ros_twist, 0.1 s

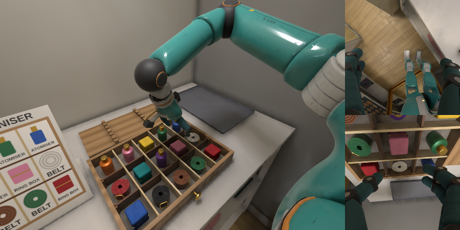R 327 -376 983, -23 -36 -91, 73 -67 8, 67, tips 0 -43 146, 12 41 147, -12 42 147. L 465 201 1062, 1 0 -100, 0 -100 0, 126, tips 0 75 145, 12 -74 147, -12 -74 147. Base. Camera 307 32 1323, 7 -81 -58, -100 -8 -2

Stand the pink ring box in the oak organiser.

right_twist: {linear: {x: -0.005, y: 0.000, z: 0.179}, angular: {x: 0.00, y: 0.00, z: 0.00}}
right_gripper: {position: 0.080}
right_thumb: {thumb_x: 0.000, thumb_y: 0.000, thumb_z: 0.000}
right_index: {index_x: 0.000, index_y: 0.000, index_z: 0.000}
right_middle: {middle_x: 0.000, middle_y: 0.000, middle_z: 0.000}
left_twist: {linear: {x: 0.000, y: 0.000, z: 0.000}, angular: {x: 0.00, y: 0.00, z: 0.00}}
left_gripper: {position: 0.126}
left_thumb: {thumb_x: 0.000, thumb_y: 0.000, thumb_z: 0.000}
left_index: {index_x: 0.000, index_y: 0.000, index_z: 0.000}
left_middle: {middle_x: 0.000, middle_y: 0.000, middle_z: 0.000}
cmd_vel: {linear: {x: 0.000, y: 0.000}, angular: {z: 0.00}}
